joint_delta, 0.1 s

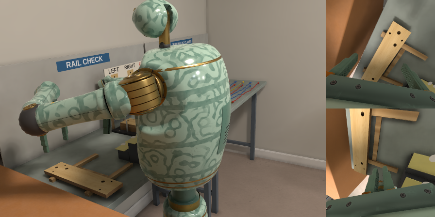R joints 68 45 -74 120 110 -91 89, 372 -100 171, -6 37 -93, 14 -91 -38, 12. L joints 81 19 -80 84 115 -116 101, 502 77 182, 0 0 -100, 0 -100 0, 110. Torso joints 408. Base. Camera -264 943 623, 31 -90 -29, -95 -31 -6

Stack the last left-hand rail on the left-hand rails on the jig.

R497529515480549485398504 L492500499509492504493500 B500500500
